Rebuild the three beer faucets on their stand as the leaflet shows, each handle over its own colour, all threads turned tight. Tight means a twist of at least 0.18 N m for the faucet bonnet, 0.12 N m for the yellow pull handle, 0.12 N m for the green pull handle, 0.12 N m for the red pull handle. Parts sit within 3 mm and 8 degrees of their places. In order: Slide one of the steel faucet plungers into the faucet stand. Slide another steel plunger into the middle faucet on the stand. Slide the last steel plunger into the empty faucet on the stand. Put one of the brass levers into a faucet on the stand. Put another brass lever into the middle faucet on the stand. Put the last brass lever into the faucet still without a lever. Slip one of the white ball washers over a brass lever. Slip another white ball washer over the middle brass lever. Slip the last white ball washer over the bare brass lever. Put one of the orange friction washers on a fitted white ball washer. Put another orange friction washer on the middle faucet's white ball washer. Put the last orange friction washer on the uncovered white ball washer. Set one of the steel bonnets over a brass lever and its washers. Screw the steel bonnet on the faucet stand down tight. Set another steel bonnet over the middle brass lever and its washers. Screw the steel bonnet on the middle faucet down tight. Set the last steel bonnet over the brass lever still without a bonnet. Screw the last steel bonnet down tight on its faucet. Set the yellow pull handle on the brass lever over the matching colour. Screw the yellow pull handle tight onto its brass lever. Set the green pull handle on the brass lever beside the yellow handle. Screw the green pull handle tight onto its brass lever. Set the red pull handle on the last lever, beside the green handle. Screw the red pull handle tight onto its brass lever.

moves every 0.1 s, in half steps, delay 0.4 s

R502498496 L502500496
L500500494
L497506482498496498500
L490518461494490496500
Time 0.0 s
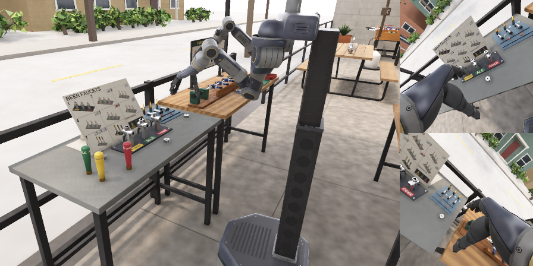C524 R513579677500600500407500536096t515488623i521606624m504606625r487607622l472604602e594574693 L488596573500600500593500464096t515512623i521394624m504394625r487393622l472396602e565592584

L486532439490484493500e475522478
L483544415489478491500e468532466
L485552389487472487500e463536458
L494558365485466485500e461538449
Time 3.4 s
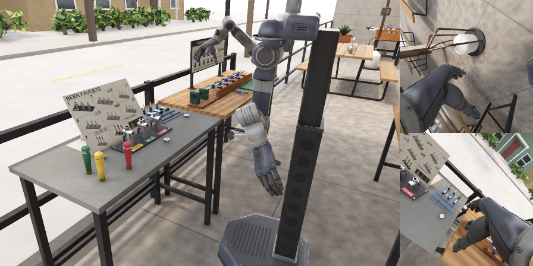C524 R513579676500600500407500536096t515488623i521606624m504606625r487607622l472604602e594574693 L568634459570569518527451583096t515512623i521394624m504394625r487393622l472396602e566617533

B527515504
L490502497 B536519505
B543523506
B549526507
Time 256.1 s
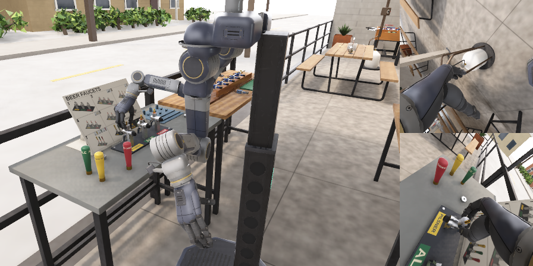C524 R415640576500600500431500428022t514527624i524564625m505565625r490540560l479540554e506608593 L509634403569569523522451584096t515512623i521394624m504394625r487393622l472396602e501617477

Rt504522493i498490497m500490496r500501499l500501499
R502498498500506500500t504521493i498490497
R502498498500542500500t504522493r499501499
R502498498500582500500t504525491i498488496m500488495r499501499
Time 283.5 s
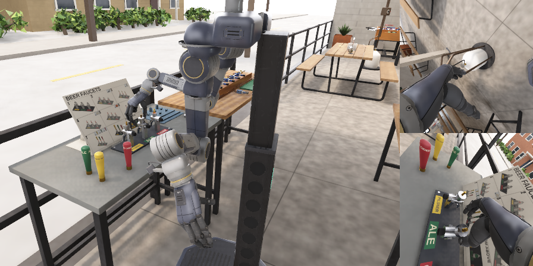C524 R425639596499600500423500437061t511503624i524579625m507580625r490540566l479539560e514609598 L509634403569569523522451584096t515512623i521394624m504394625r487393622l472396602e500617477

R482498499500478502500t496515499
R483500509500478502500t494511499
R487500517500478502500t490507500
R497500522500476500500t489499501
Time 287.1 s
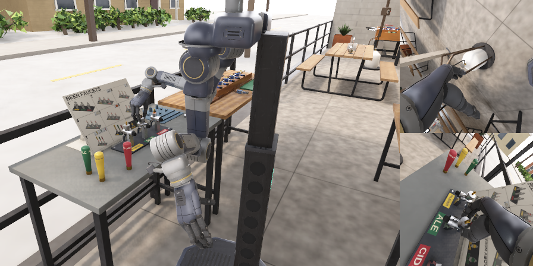C524 R428640600500600500431500428023t512527624i524564625m506565625r490540560l479539555e516609600 L509634403569569523522451584096t515512623i521394624m504394625r487393622l472396602e501617477

Rt505515496i498493498m500494497
R502498500500498500500t501505499i499497499m500498499r500500501
R502498500500496500500t500499500i500501500m500501500l500500501
R502498500500492500500t500498500i500502500m500502500
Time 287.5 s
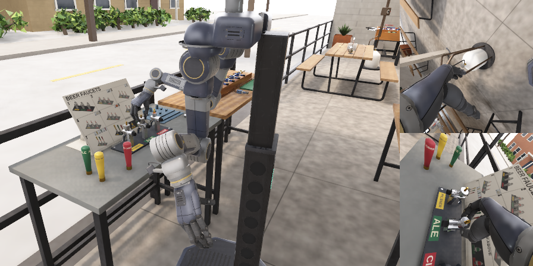C524 R428640600500600500421500439023t512526624i525564625m506565625r490541557l478540552e517610599 L509634403569569523522451584096t515512623i521394624m504394625r487393622l472396602e501617477

R502498500500484500500t500497500i500503500m500503500
R502498500500468500500t500496500i500504500m500504500
R502500498500456500500t501495500i499506500m500505500r500499503l500500502
R502500498500454500500t502498500m500504500r500498503
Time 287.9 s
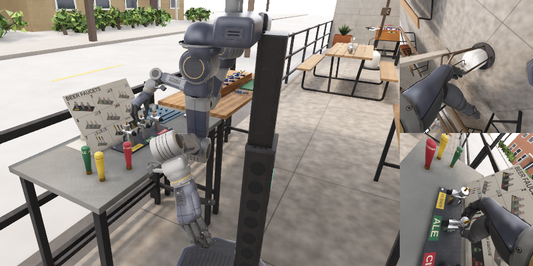C524 R428640601500600500423500437027t512524624i525566626m506566625r490541558l478541552e516610599 L509634403569569523522451584096t515512623i521394624m504394625r487393622l472396602e501617477

R502498500500460500500t502500500r500499506l501499505
R502498500500476500500t502501500
Rl501499504
Rr500500502l500500502
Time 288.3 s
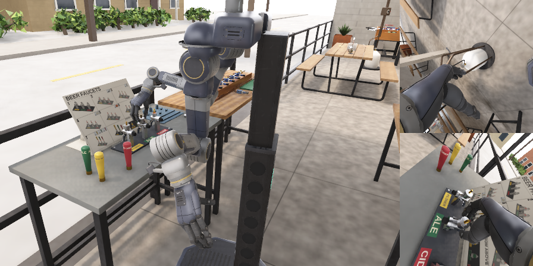C524 R428640601500600500441500419036t512520624i524571626m506571625r490540559l478540554e511605605 L509634403569569523522451584096t515512623i521394624m504394625r487393622l472396602e501617477

Rr500500502
Rt500504500i500495500m500496500l500500501
Rt500511500i500494500m500490500
Ri500494500m500495500
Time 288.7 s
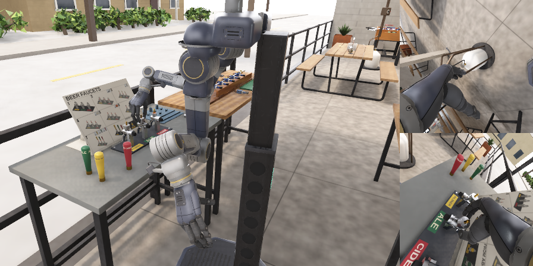C524 R428640601500600500454500411037t515521624i524573626m506573625r490540564l479539558e509604606 L509634403569569523522451584096t515512623i521394624m504394625r487393622l472396602e501617477

Rt500499500i500494500m500495500
Rt501507498i499496499m500496498
Rt502521494i498490497m499489496r500501498l500500498
Rt503529490i498488495m499487494r500500497l501500497
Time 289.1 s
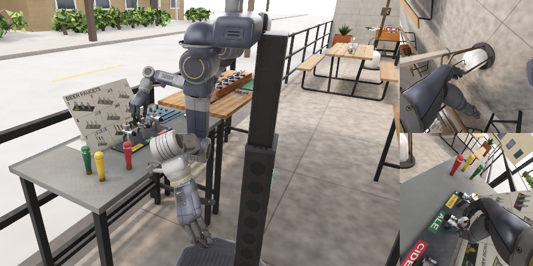C524 R428640601500600500454500411027t515525625i524568626m506567626r490540566l479539560e509604606 L509634403569569523522451584096t515512623i521394624m504394625r487393622l472396602e501617477

Ri498488496r500500497
R502498500500504502500t504529490i498486496m500487495r500500497l501501497
R500498498500528502500t504532487i498484495m500485493r500500497
R500498498500556500500t505535485i498482494m500483492r500500497l500500498e540526474
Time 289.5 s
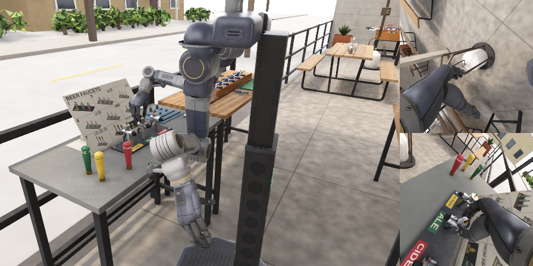C524 R428640600500600500454500411024t515526624i524566625m506565625r490540565l479539559e509604606 L509634403569569523522451584096t515512623i521394624m504394625r487393622l472396602e501617477

R502498500500568500500t506537484i497482494m499482492r500500497l500500498
R500498500500564500500i496483494l500500498
R500498500500540500500t510535485i496484494m499482492r500501497l500501498
Rt511533487i497486495m500483493l500501498
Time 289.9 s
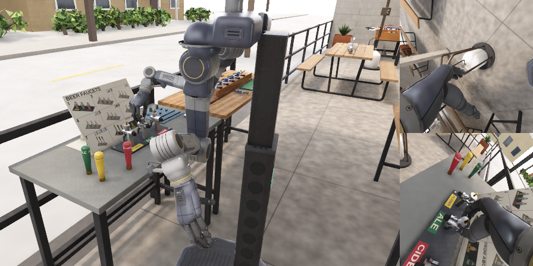C524 R428640601500600500442500419023t513527624i525565625m506565625r490540561l479540555e513607603 L509634403569569523522451584096t515512623i521394624m504394625r487393622l472396602e501617477

Rt513531488i498487495m500484493
Rt513529489i498488496m499485494r499501499l500501499
Rt510522494i498491498m499489496
Rt502508499i499497500m500496499r500501500
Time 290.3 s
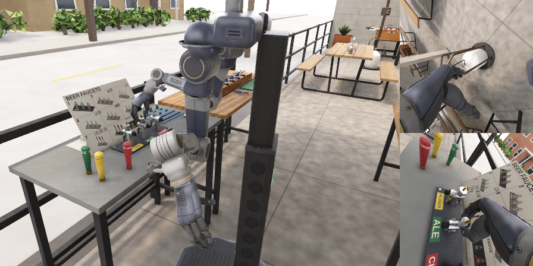C524 R428640600500600500416500445022t509528624i524564625m506566625r491540558l479541553e519611597 L509634402569569523522451584096t515512623i521394624m504394625r487393622l472396602e500617477

R502498498500496500500t499499500i499500500m500501500r501499501l500499501
R502498498500492500500t499498500i499501500m500502500
R502500498500484500500t499497499i499503499m500503499
R502500500500468500500t500497499i500504499m500504499
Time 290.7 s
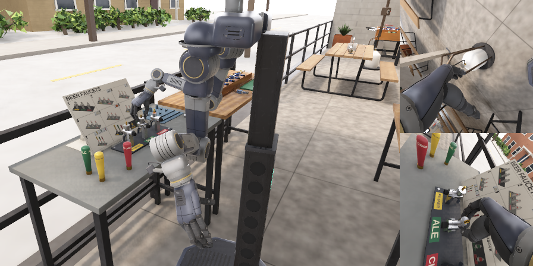C524 R428640601500600500416500445023t510527624i525565626m507566625r490541557l478542551e519611598 L509634403569569523522451584096t515512623i521394624m504394625r487393622l472396602e500617477

R502498500500456500500t503494500i500507500m500506500r500499502l500500502
R502498500500454500500t504496501i500505501m500504501r499501505
R502500500500460500500t504499501r499500505l501499505
R502498500500476502500t503501500r500499503
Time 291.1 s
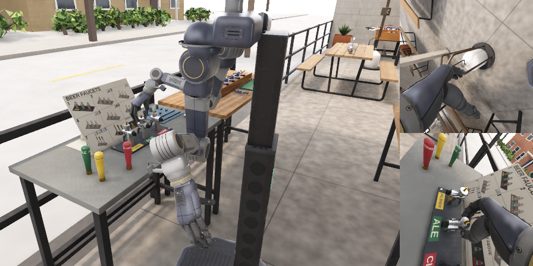C524 R428640600500600500425500434030t509523624i524568625m507569625r491540558l478541552e516609600 L509634403569569523522451584096t515512623i521394624m504394625r487393622l472396602e500617477

Rr500499503l500500503
Rl500500502
hold
R502500500t501504500i500494499m499495499r500501502l500499502
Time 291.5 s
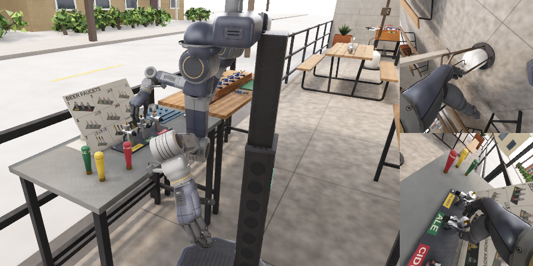C524 R428640601500600500447500415038t514520624i524573626m507573626r490540563l479540557e511605605 L509634403569569523522451584096t515512623i521394624m504394625r487393622l472396602e500617477

Rt501511500m499489499
Ri500494500m500494500
Rt500499500i500496500m500495500
Rt500501499i499500500m500499499
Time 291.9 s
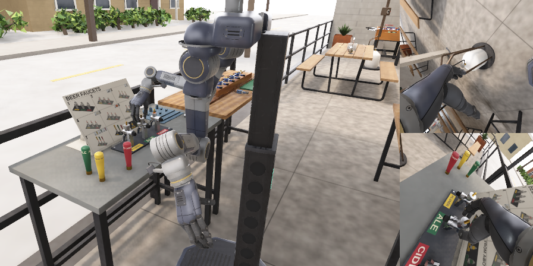C524 R428640601499600500447499415035t515521624i524572626m507572626r490540565l479539559e511605605 L509634403569569523522451584096t515512623i521394624m504394625r487393622l472396602e500617477

Rt501516496i499495498m500492497r500500498l501500498
Rt503531490i498488497m499487495r500500497
Rt504539483i498483494m499483492l501500497
R502498498500506500500t504537484m499483492r500500497
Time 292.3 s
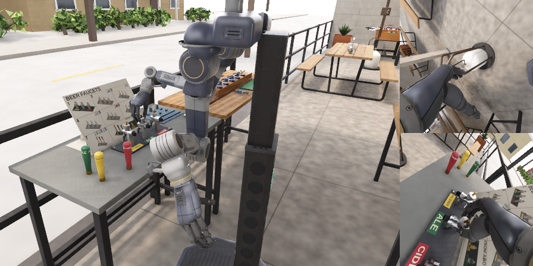C524 R428640601499600500447499415027t515524625i524567625m506566626r490540566l478539560e511605605 L509634403569569523522451584096t515512623i521394624m504394625r487393622l472396602e500617477

R500500498500542500500t504537484i497482494m500482492r500500497l501500497
R500500498500582500500r500500497
R500498498500598500500t507537484i497483494r500500497l500500498
R500498500500594500500t511537484i497485495r500500497l500500498
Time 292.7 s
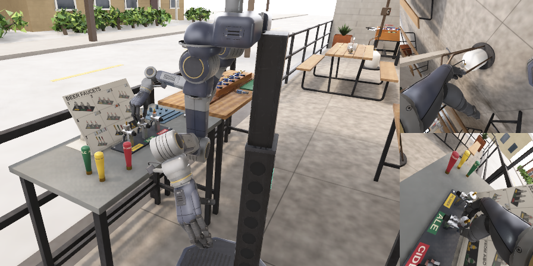C524 R428640601500600500445500416022t515528624i524566625m505565625r490540563l479539557e511605605 L509634403569569523522451584096t515512623i521394624m504394625r487393622l472396602e500617477

R498498502500560500500t514535485i497487495l500500498
R500498504t517533487i497488496r499501498l500501498
Rt518531488i498489496m498482492
R502498500502502500500t518530489m499485494r500501499l500501499
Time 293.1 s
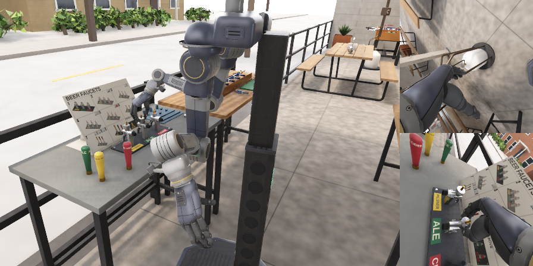C524 R428640600500600500406500467021t506528623i525563625m507566625r491540559l479539554e522613592 L509634402569569523522451584096t515512623i521394624m504394625r487393622l472396602e500617477

Rt517529489i497489496m499486494r500501499l500501499
Rt516528490m500488495
Rt513521493i497491497m500491496
Rt505507499i499497499m500497499
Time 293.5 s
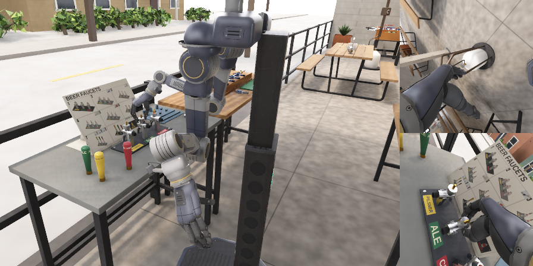C524 R428640601500600500403500476020t508529624i525565625m506564625r490541557l479540552e523614591 L509634403569569523522451584096t515512623i521394624m504394625r487393622l472396602e500617477

Rt500499500i501500500m500501500r500499500l500499501
Rt500498500i501502500m500502500
Rt501497500i501503500m500503500
Rt501497500i500504500m500504500
Rt505493500i499505500m500506500r500500502l501500503
Rt506495500i498503500r500501505l501499504
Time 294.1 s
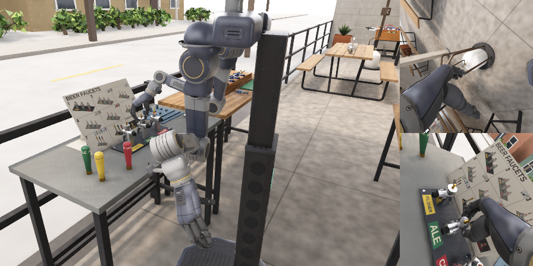C524 R428640601500600500403500476025t507526624i526566625m506566625r490541557l478540552e523614590 L509634403569569523522451584096t515512623i521394624m504394625r487393622l472396602e500617477

Rt505498500r500500505l500500502
Rl500500502
Rr500500502l500500502
Rt501501501r500500502
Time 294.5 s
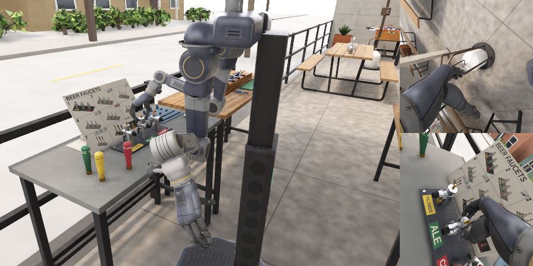C524 R428640600500600500403500476036t512520624i525572625m506572625r490541559l479540555e523614590 L509634403569569523522451584096t515512623i521394624m504394625r487393622l472396602e500617477

Rr500500502l500500502
Rr500500502
Rr500500502l501500502
Rt500505500i500498501m500496500
Rt500506500i500490501m500489500
R502500500498506502500t500506499i500490500
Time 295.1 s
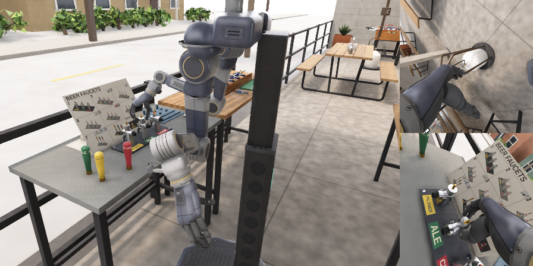C524 R428640601500600500403500476036t515521625i524572625m506572625r490540565l478539558e523614590 L509634403569569523522451584096t515512623i521394624m504394625r487393622l472396602e500617477

R502500500498538502500t500501500m500495500
R504500500500572500500t501510498m500497499
R504500500500588498500t503524493i498490497m500491496r500500498l500500498
R504498500500586500500t506537486i497484494m499484492r500500497
R502498500502554502500t509538484i496481493m499481491l501500497
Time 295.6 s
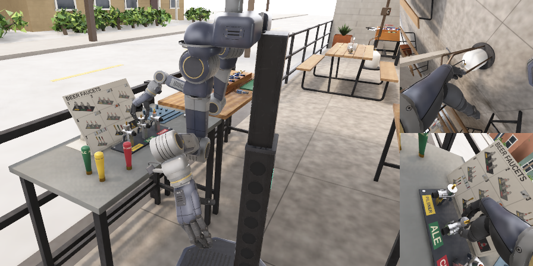C524 R428640601499600499402499482026t515524625i524565626m506565626r490541566l479539560e524615588 L509634403569569523522451584096t515512623i521394624m504394625r487393622l472396602e500617477

Rt512538484i496480493m499479490r500500497
Rt514537484r500500497l501500498
R502496504t515537484i496482493l500500498
Rt512528490i496487495m500485493
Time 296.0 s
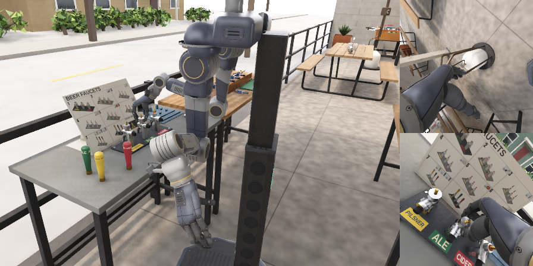C524 R428640600499600499409499541022t508528624i525564625m506566626r490540564l479539558e526616582 L509634402569569523522451584096t515512623i521394624m504394625r487393622l472396602e500617477

Rt504510498i498496499m500495498r500500501l500500501
Rt500499500i500501500m500501500
Rt500498500i500502500m500502500
Rt501497500i500503500m500503500
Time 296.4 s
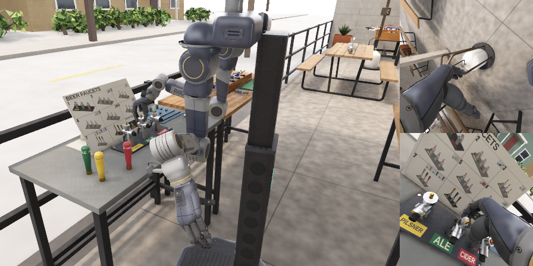C524 R428640600499600500410499544021t508528624i525563625m506565626r491540561l479539555e526616582 L509634402569569523522451584096t515512623i521394624m504394625r487393622l472396602e500617477

Rt500497500i500503500m500504500
Rt504495500i499508500m500505500r500500502l500500502
Rt505497500i499506499
Rt506498500r500500502
Ri499500500r499500502l500500502
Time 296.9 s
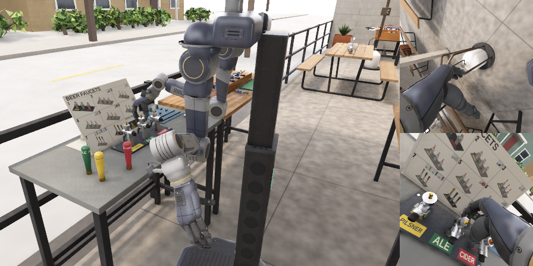C524 R428640601499600500410499544028t508524624i525567626m506569626r491540562l479539556e525616583 L509634403569569523522451584096t515512623i521394624m504394625r487393622l472396602e500617477

Rt502500500m501500499
hold
Rr500500501
Rt501501500
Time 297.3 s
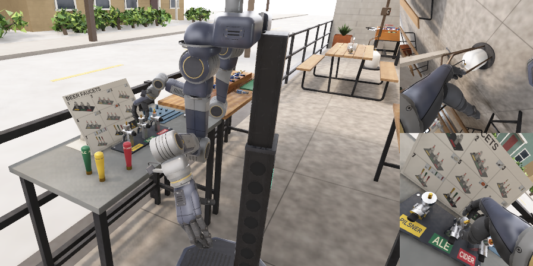C524 R428640601499600500410499544037t513521624i524573625m506573626r491540564l479539558e525616583 L509634403569569523522451584096t515512623i521394624m504394625r487393622l472396602e500617477

hold
R502496500t501495501i500505500m500505501
R502482500i500506500m500506501
R504464500t500495500m500505500
R508454504
R511450515500498498500e484494525
R528456536498494498500
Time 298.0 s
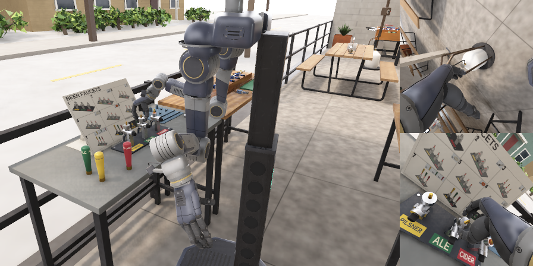C524 R428639601499600500410499544041t515519624i524575626m507575626r490540566l479539560e525616583 L509634403569569523522451584096t515512623i521394624m504394625r487393622l472396602e500617477

R544466559498490500500
R556482574500488500500
R561496580500486500500
R561506582500486500500
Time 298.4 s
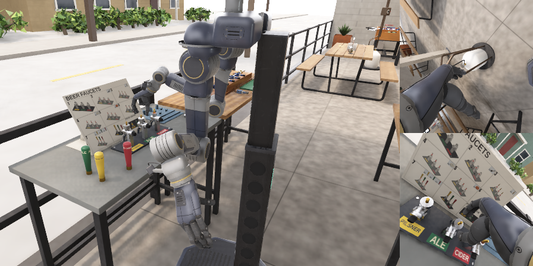C524 R430629603500600500410500543048t515515624i524578626m507579625r490540566l479539560e523615587 L509634402569569523522451584096t515512623i521394624m504394625r487393622l472396602e501617477

R559516580500486500500
R559524580500486500500
R559526580500488500500
R559530578500488500500
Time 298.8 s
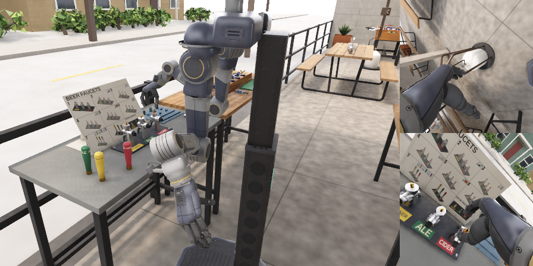C524 R442626620499600500406499534048t515515624i524578626m507579625r490540566l479539560e528616586 L509634403569569523522451584096t515512623i521394624m504394625r487393622l472396602e501617477

R557534576502486500500
R557536576502486500500
R556538574500488500500
R556540574500488500500e510490539
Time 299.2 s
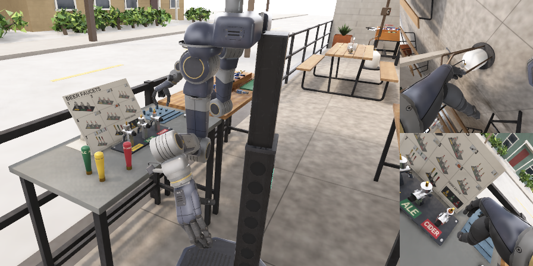C524 R455632637499600499403499524048t515515624i524578626m507579625r490540566l479539560e530616587 L509634403569569523522451584096t515512623i521394624m504394625r487393622l472396602e501617477

R556542574502486500500
R556544572502486500500
R552542567500488500500
R546538559500490500500
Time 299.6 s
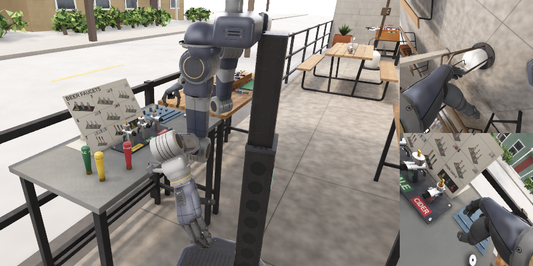C524 R467640654499600499401499514048t515515624i524578626m507579625r490540566l479539560e531614594 L509634403569569523522451584096t515512623i521394624m504394625r487393622l472396602e501617477

R539532549502492500500
R530524538502494498500
R522518527502494500500
R517512519
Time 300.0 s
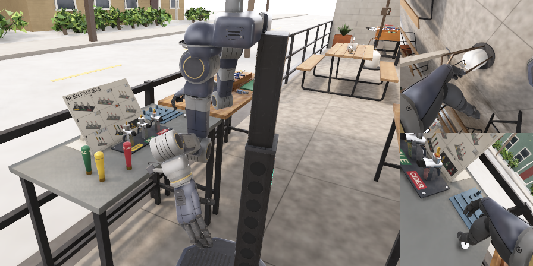C524 R478650670499600499400499504048t515515624i524578626m507579625r490540566l479539560e532610604 L509634403569569523522451584096t515512623i521394624m504394625r487393622l472396602e501617477

R513508513500498500500
R508504506
hold
hold
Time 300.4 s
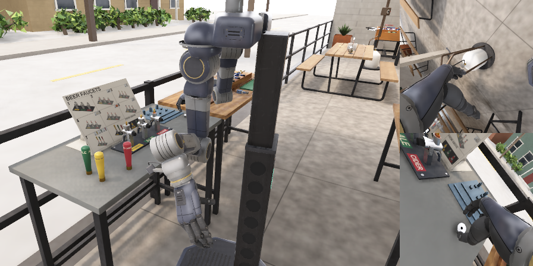C524 R484656678499600500400499499048t515515624i524578626m507579625r490540566l479539560e533607610 L509634403569569523522451584096t515512623i521394624m504394625r487393622l472396602e501617477

hold
hold
hold
R496510500
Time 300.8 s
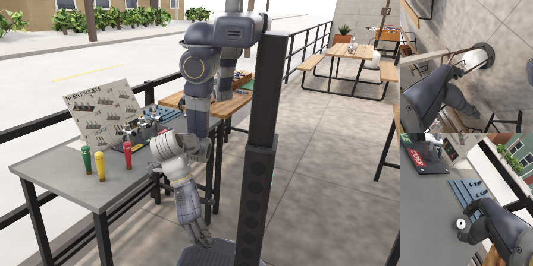C524 R485657680499600499400499499048t515515624i524578626m507579625r490540566l479539560e533606611 L509634403569569523522451584096t515512623i521394624m504394625r487393622l472396602e501617477

R494522502502500498500
R494526504
R498524502
R500518500
R502512498
